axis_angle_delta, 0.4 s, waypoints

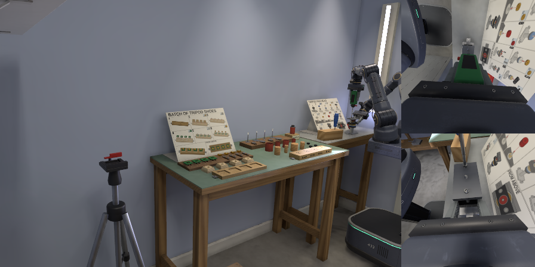R 440 -126 90, -3 81 -58, 100 3 0, 39. L 437 -64 287, 0 1 -100, 100 2 0, 42. Base. Camera -902 2296 548, 81 -54 -23, -55 -84 2

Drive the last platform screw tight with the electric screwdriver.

right position: 0.0 0.0 0.0; rotation: 0.97 -0.04 -0.25 0.7; gripper: 2.9
left position: 0.0 0.0 -0.8; rotation: -0.83 0.52 -0.20 0.3; gripper: 3.0
base: 0.0 0.0 0.0
